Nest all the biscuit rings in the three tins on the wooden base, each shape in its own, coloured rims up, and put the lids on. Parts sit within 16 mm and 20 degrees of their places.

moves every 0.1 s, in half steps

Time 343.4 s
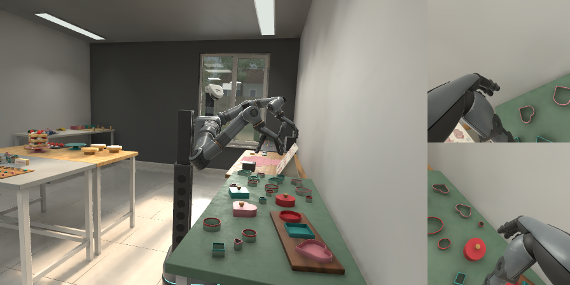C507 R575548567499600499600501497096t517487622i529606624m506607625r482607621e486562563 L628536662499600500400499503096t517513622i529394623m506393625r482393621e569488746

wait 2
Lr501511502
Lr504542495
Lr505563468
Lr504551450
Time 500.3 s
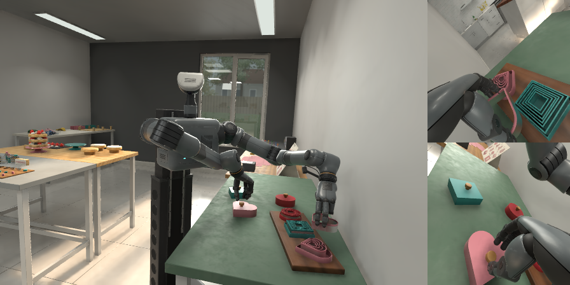C507 R539597527499600500579501562033t517522623i526572625m506572624r487540567e463520450 L604595468500600501542499591084t517503624i528403625m506402625r486457557e587555575

L429500398498560500500m500506500
L430500404500556498500
L442504422500542498500
L459506444500526498500
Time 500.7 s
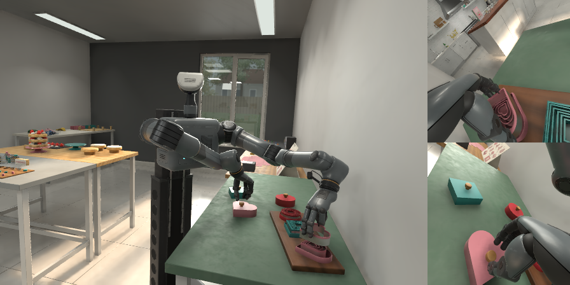C507 R539597527499600500579501561033t517522623i526572625m506572624r487540567e463520450 L590596448500600501572499570084t517503624i528403625m506402625r486457557e579549547

L481504473
L497500494498502500500
hold
hold
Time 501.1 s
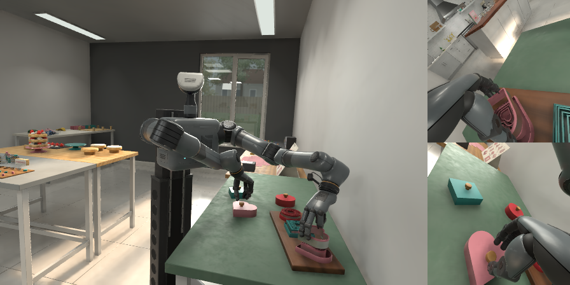C507 R539597527499600500579501562033t517522623i526572625m506572624r487540567e463520450 L589596446501600500574499567084t517503624i528403625m506402625r486457557e576547541

hold
hold
R498500500 L498498498
R498500500
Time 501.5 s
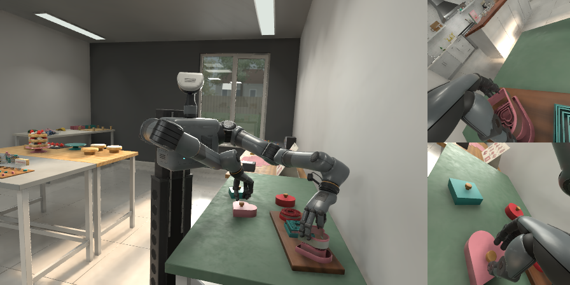C507 R539597527499600500579501562033t517522623i526572625m506572624r487540567e463520450 L589596446501600500574499568084t517503624i528403625m506402625r486457557e576547542

hold
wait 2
R500506500 L502506500
R500516502 L506510501
R500524502 L504512501
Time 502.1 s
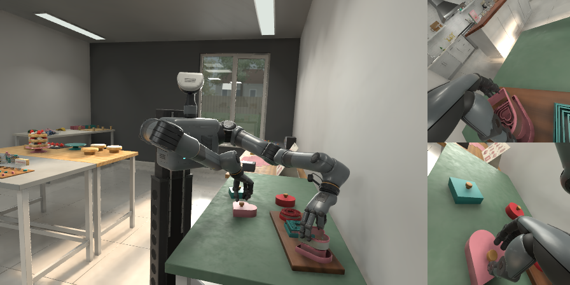C507 R539599527499600500579501562033t517522623i526572625m506572624r487540567e463522450 L589597446501600500574499568084t517503624i528403625m506402625r486457557e575547541

R500528502 L502512500
R500524500 L500516500
R500516500 L498518500
R500508500 L496516499
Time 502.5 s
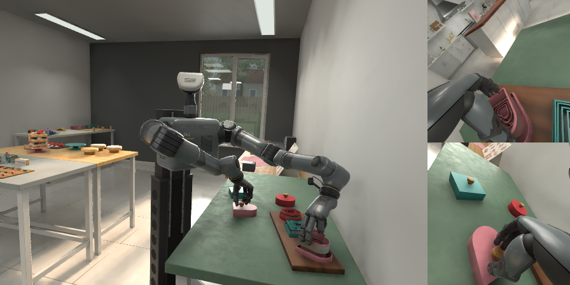C507 R539604527499600500579501561033t517522623i526572625m506572624r487540567e463526450 L589600446501600500574499568084t517503624i528403625m506402625r486457557e574548541

L496510499500498500500
L498516500
L500524500
L500524500
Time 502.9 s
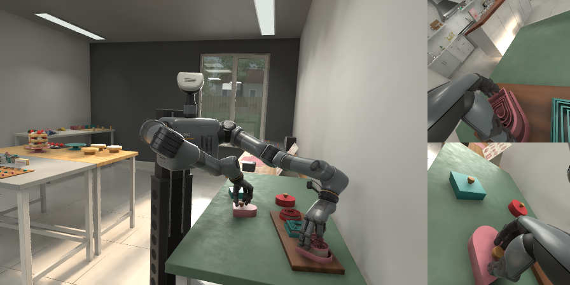C507 R539604527499600500579501562033t517522623i526572625m506572624r487540567e463526450 L589604446500600500573499568084t517503624i528403625m506402625r486457557e573550540

L500516500
L500508500
hold
hold
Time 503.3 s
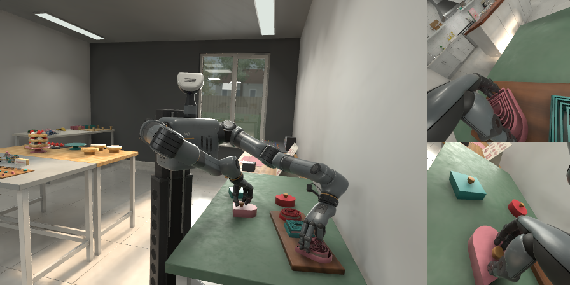C507 R539604527499600500579501562033t517522623i526572625m506572624r487540567e463526450 L589606446500600500573500568084t517503624i528403625m506402625r486457557e573550540

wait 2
R502500502 L502502502
Re506494501
Le502500502
hold
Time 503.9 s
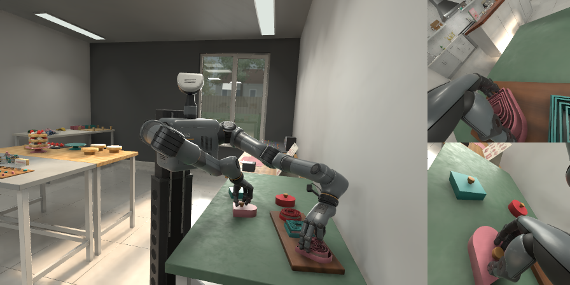C507 R539604527499600500579501562033t517522623i526572625m506572624r487540567e464525450 L589606446500600500573500568084t517503624i528403625m506402625r486457557e573551540

hold
Rt500503500i500498500m500498500 Lt501490501i500506501m500505500
Rt500505500i499492500m500492500 Lt500497500i500502500m500502500
Ri499490500m500490500 Lt500501500i500499500m500499500
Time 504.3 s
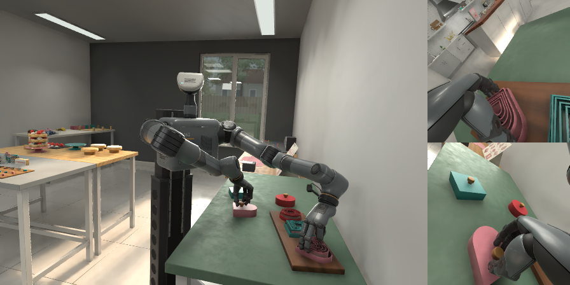C507 R539604527499600500579501562025t517525623i525567625m506567625r487540567e464525450 L589607446500600500573500568085t516504624i528402624m506401624r486457557e573551540

Rt500504500i500495500m500495500 L500498500t500501500i500499500m500498500
Rt500503500i500497500m500496500 L500482500t500501500i500498500m500498500
Rt500503500 L499464506500502500500t500501500i500498500m500497500
L503458539500508500500t500503499m500496500
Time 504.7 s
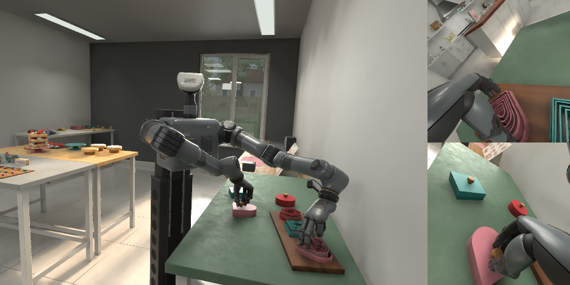C507 R539604527499600500579501562018t517528624i525563625m506563625r487540567e464525450 L589602447500600500574500567090t516506624i529399624m506398625r486457557e574550541

Rt501510497i500495498m500495497r500500498 L508464578500512500500i500499500r500501504
Rt501517495i499491497m500492496r500500497 L514478607500518500500t501503499i500498500r500502506
R502496502r500500497 L516492619500524500500r500502507
R500480502t501516495m500492497r500500497 L514500623502526502500t500502500i500498500r500501505e533510601
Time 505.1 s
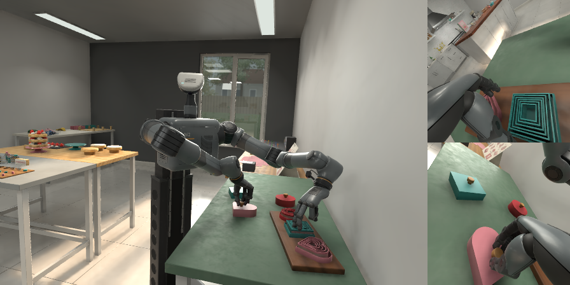C507 R539604528499600500579501562015t517530623i525561624m506562624r487540564e464525450 L592598470501600499583499556096t517509623i529397624m506396625r487460563e584555561

R501460496500502500500t502516495r500500497 L512500623502526502500r500500504
R509434479500508500500t502517495i499491498m500491497r500500497 L512500621502528500500t500501500
R524418459498516500500r500500497 L512500621502528500500
R542438427498522500500 L514500623502528502500
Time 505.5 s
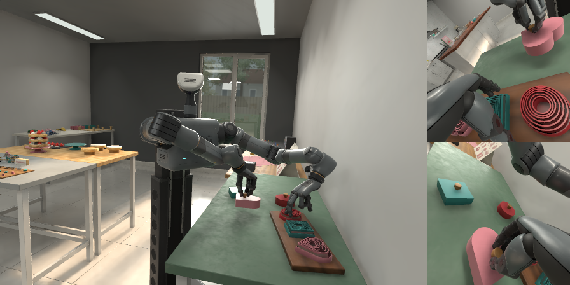C507 R543589521499600500584501555015t517530623i525561625m506562625r487540560e461515450 L594598497501600500592499538096t517510623i529396624m506396625r487460566e588555582

R558470401500528500500t502514496i499492497r500501497 L514502623502526502500
R563490387500530500500t502512496i499493497m500493497e488486498 L514502621502526500500
R566498384500530500500t502511497i500494498m500494497e500490502 L514500621502528500500
R566502384498530500500t501510498m500494498r500501499e508498503 L514500621502528500500
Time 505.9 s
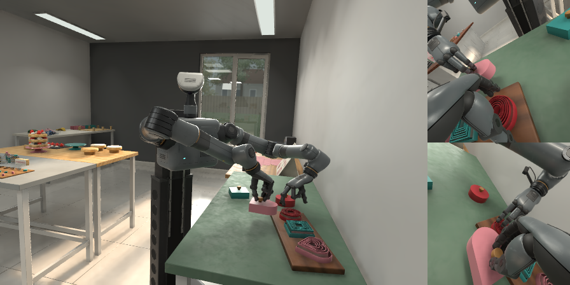C507 R557587496499600501594501535015t517530623i525561624m506562624r487541558e458510449 L597598523501600499598499519096t517510623i529396624m506396625r487459566e588551602

R564502385498530500500t501511497e514506504 L514500623502526502500
R564500385498530500500t501512497r500501499e518510504 L514500623502526502500
R564500385498530500500r500501499e525512507 L514500621502526500500
R566500384498530500500t501511497e531516510 L514500621502526500500
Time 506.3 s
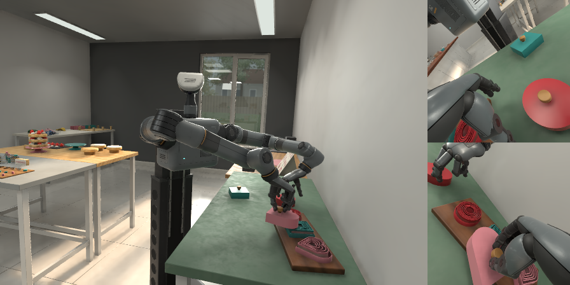C507 R571587471498600501599502513015t517530623i525561625m506562625r486543556e462512450 L600598549501600500600499500096t517510623i529396624m506396625r487459566e584541620

R566500384498530500500t501510497i500495498e540516515 L513502617502526500500
R566500386498530498500t501509498m500495498 L510504594502518500500
R563502391496528497500i500495499 L507506566502510500500e487452524
R550506410498522500500t501510498 L503504535502506502500
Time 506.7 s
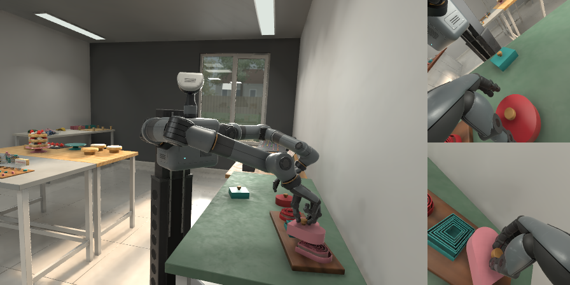C507 R584587447499600501600501491016t517529623i525561625m506562625r486543556e472517455 L602599568501600500599499488096t517510623i529396624m506396625r487459566e579528630

R537508434498514500500t501511497m500494497
R519506464t501510497 L500500500500500500500
Rt501509498m500495498
Rt500508498i500496498m500496498
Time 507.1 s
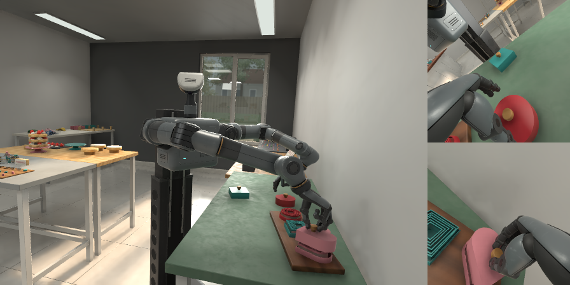C507 R588589441499600501599501487016t517529623i525561625m506562625r486543556e478521458 L602599568501600500599499487096t517510623i529396624m506396625r487459566e579527630

hold
R502500502t501508498 L500500502
Rt501510498i500495499m500495498
R500502502500502498500t501512496i500494498m500493497 L502502502t500495501i499507500m500506500
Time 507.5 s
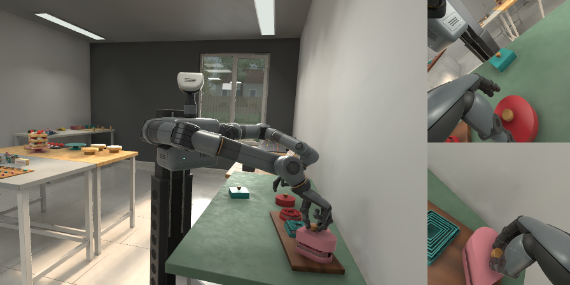C507 R588589441499600500599501487016t517529623i525562624m506562624r486543556e478521458 L602599568501600500599499488096t517510623i529397624m506396625r487459566e579527630

R497506504t501513496i499493498 L505504505t500489501i499512500m500511500
R497508506500502498500 L507506505500498500500t500488501i499512500m500512500
R499510504t501513496i499493498m500492497 L504512503t500489500i499511500m500512500
R500514500500502500500t502514496i499492498 L500520500t500490500i499512500m500512500
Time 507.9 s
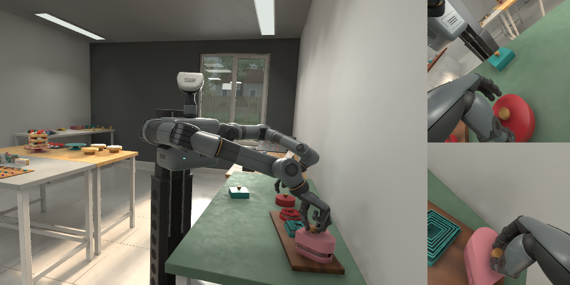C507 R588591442500600500599500486015t517530623i525561624m506562624r486543556e477522457 L603601569500600500599500488068t517496624i527413625m506411625r487459566e579529630

R500524500 L500524500t500490500i499512500m500512500
R498530500 L500522500t500490500i499512500m500512500
R498532500e508512503 L500516500t500491500i500505500m500511500
R498526500t501513497i499493498m500493497 L500508500t500491500i500505500m500505500
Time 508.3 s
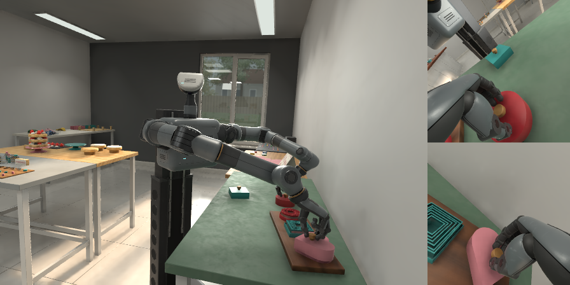C507 R587597442500600500599500485015t517530623i525561625m506561624r486543556e478525458 L603605569500600500599500488042t517484624i526425625m506426625r487459566e579532630

R500518502t501512497 Lt500501500i500501500m500501500
R500510500i500494498 Lt500497499i500506499m500503499
Rt501511497m500494498 Li500502500m500502500
Rt501510497i500495498m500495498 Li500501500m500501500
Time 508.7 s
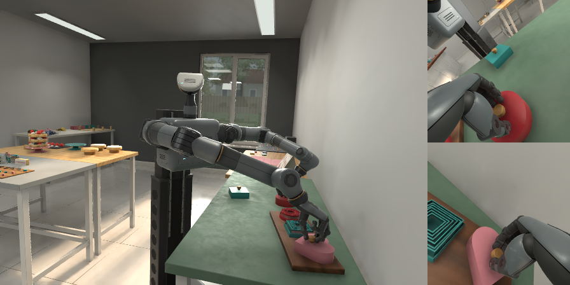C507 R587599442500600500599500485015t517529623i525561624m506561624r486543556e479526458 L603605569501600500599499488036t517481623i526429624m506428624r487459566e579532630

Rt501510498 Lt500489498i500504499m500504499r500500498
Rt501510498i500496499 Lt500500501i500500501m500500501r500500501
Rt501505499i500498500m500498499 Lt500496500i500502500m500502500r500501500
Rt500500499i500500501m500500501 Lt500500501i500503501m500503501r500500501
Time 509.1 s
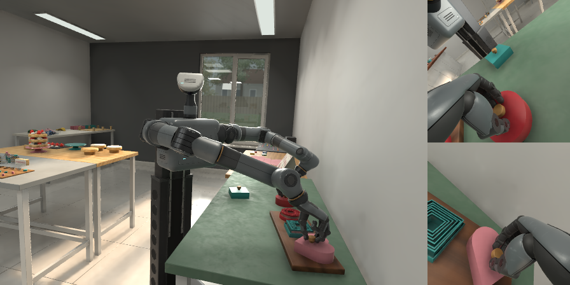C507 R587599442500600500599500485016t517529623i525561625m506562624r486543556e479526458 L603605569501600500599499488030t517477623i526430625m506430625r487460566e579532630

Rt500499500i500501500m500501500 Lt500492500i499506500m500505500
Rt500498500m500501500 Lt500496500i499505500m500505500
R500492500t500498500i500502499m500502499 Lt500496500i500505500m500506500
R500474500t500498500i500503500m500503500 Lt500497500
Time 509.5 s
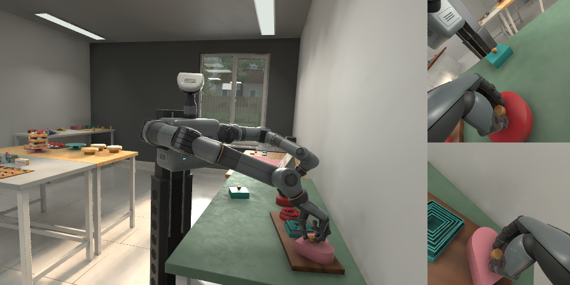C507 R588598442500600500599500485021t517526623i525563624m506564624r486543556e479526458 L603605569501600500599500488019t517472624i525437625m506436625r487460566e579532630

R481460489500496500500t500494500i501509500m500508500r500499504 Lm500501500
R451458475500488500500t500496500r500499505 Lt500493498i500504498m500503498r500500499
R423468458500480500500r500499505e427474460 L498490500t501487496i499508497m500507497r500500497
R404486449502474502500r500499505 L496470497t501485495
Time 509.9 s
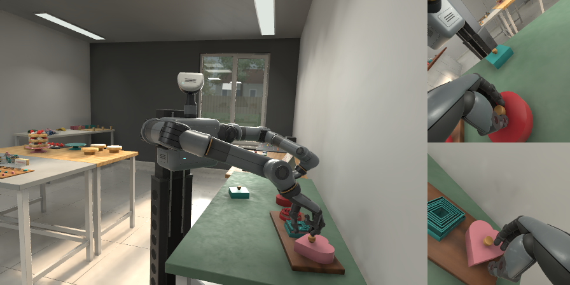C507 R576590435500600500600500496033t516522623i526571625m506571625r487542561e469521452 L603604569500600500599500488016t517470623i525438624m506437624r487460565e579532630

R398494446502472502500r500499505 L495446489500498500500t501487496m500507497r500500497
R396500446502470500500r500499504 L495426477500496500500t501490498i500506499r500500497
R396498444500468500500 L488428452500492500500t501489497i499507498r500500497
R398500446500470502500e433510485 L480452421500488500500t502486496i499508498m500508497r500500497
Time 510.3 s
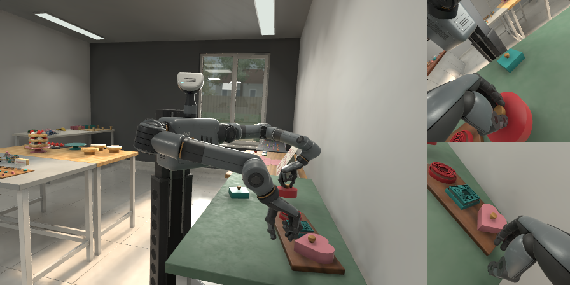C507 R553590423500600499598501518033t516522623i526571625m506571625r487540566e450523446 L601590561501600500600499493015t517470623i525439625m506437624r487460561e579526629

R412504452502476502500r500500501e449506491 L477476398500486500500r500500497
R434508463502484500500 L478490388500486500500t502487496i499507498
R461506477502492500500 L479498386500486502500i500506498m500507498r500499498
R483502492 L477500388498486502500t501489497m500506498
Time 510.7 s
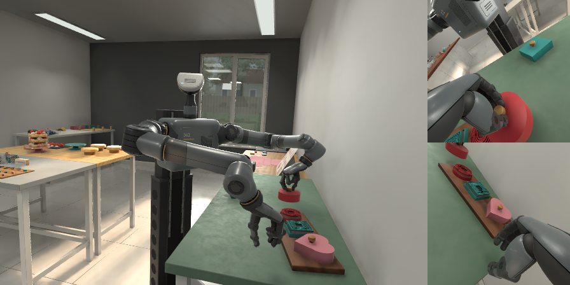C507 R541591417500600500596500528033t516522623i526571625m506571625r487540567e441525444 L596588537500600501600500503015t517470623i525439625m506437625r487459558e586540616

R498500500500498502500 L476502392498486500500i500505498r500499499
R502500502 L476502394498486500500t501490497r500499499
L480502407498488500500m500505498r500499499
R498500500 L483506427498492500500r500499499
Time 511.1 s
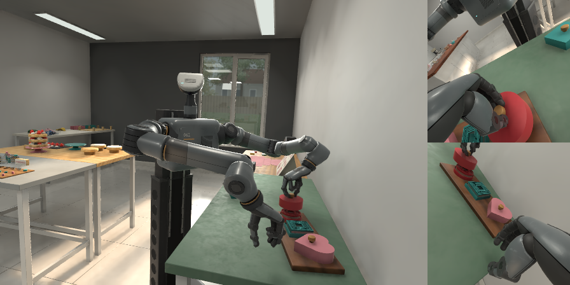C507 R541591417499600500596501529033t516522623i526571625m506571625r487540567e441525444 L592588515500600501599500512015t517470623i525439624m506437625r486458557e589548598

L490506456t501489497m500506497
L496504483t501488496i500506498
R502498502 L500502500m500507497
L501500504t501487496e501490506
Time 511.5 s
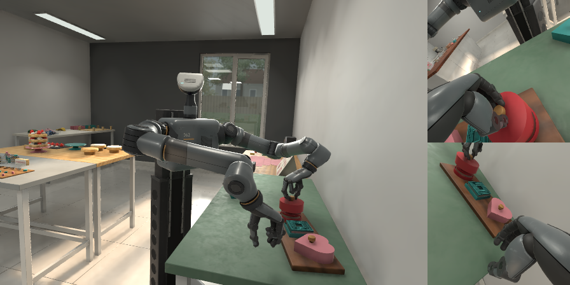C507 R541591417499600500596501529033t516522623i526571625m506571625r487540567e441525444 L591589511500600500599500513015t517470623i525439624m506437624r486457556e590550593

Lt501485496i499507498m500508497e501492504
Lt501484496i499508498
R498500500 L498500498
R498498500
